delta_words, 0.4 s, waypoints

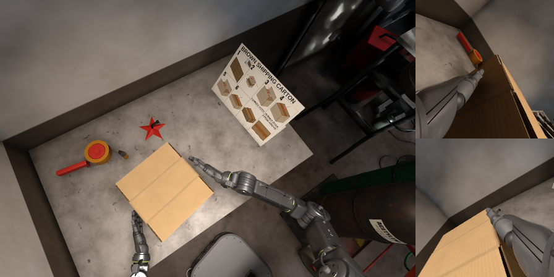R 16 856 147, -88 32 -36, -33 13 93, 23, tips 46 87 62, 23 120 81, 3 126 90, -15 122 81, -33 103 72. L -145 937 -11, 59 -5 81, 77 -29 -57, 25, tips 47 -87 63, 22 -121 82, 4 -129 86, -15 -121 82, -33 -103 71. Base. Camera 1821, 8 94 34, 100 -8 0

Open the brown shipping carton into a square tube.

R right 18 up 2 away 12 tipnear 1 ccw 1 tipleft 10 open 1t500500500i500500500m500503495 L right 2 down 3 near 14 tipaway 5 cw 6 tipleft 9 close 1t500500500i501500499m500500500r500500500 B500500500
